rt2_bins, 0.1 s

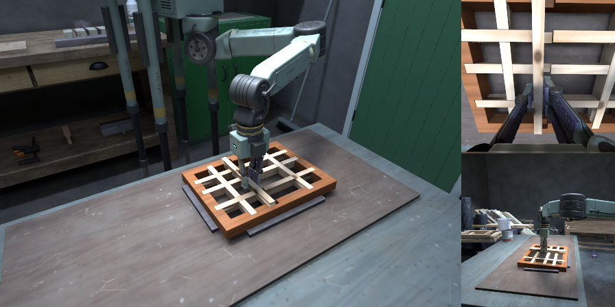R 645 -219 59, 5 -1 -100, 25 97 0, 15. Base. Camera 1028 -672 538, -59 59 -55, 71 71 0

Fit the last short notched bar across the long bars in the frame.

0 128 129 128 128 128 128 254 128 128 128
